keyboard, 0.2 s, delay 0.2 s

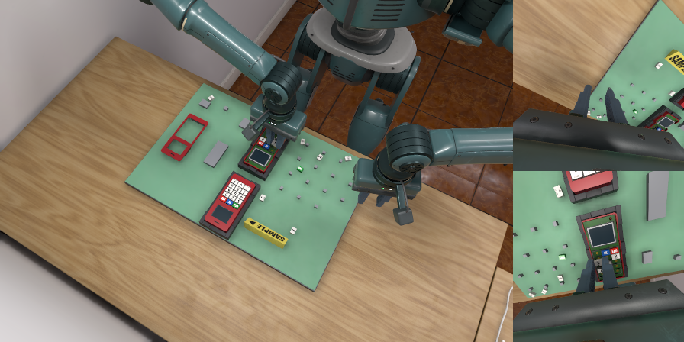R 52 774 456, 0 100 0, -87 0 50, 14. L 241 724 291, 0 100 0, -99 0 17, 27. Base. Camera 838, 1 90 44, 100 -1 0

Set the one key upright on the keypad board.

R> d1 f1 x3
